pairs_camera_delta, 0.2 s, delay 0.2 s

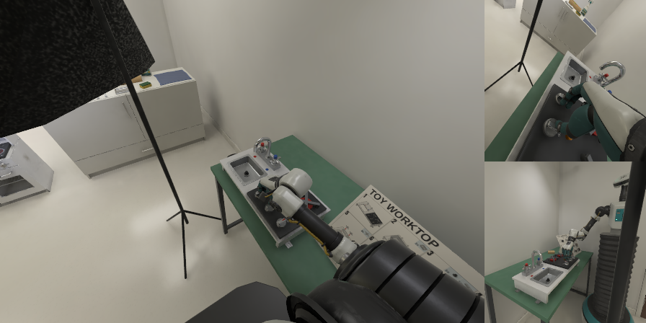R 98 144 751, 0 71 70, -46 -62 63, 33, tips 14 23 125, 24 71 125, 6 71 125, -10 40 66, -21 39 60. Base. Head -30 44. Camera 1552, 0 -72 -70

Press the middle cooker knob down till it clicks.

position x=+2 y=+16 z=+12 rotation rx=-0.1 ry=+0.1 rz=+0.1 grip=-1 thumb thumb_x=+1 thumb_y=+0 thumb_z=+0 index index_x=+0 index_y=+0 index_z=+0 middle middle_x=+0 middle_y=+1 middle_z=+0 ring ring_x=+0 ring_y=+0 ring_z=+0 little little_x=+0 little_y=+0 little_z=+0 | base forward=+0 left=+0 turn_left=+0.0 | head pan=+0.1 tilt=+0.0
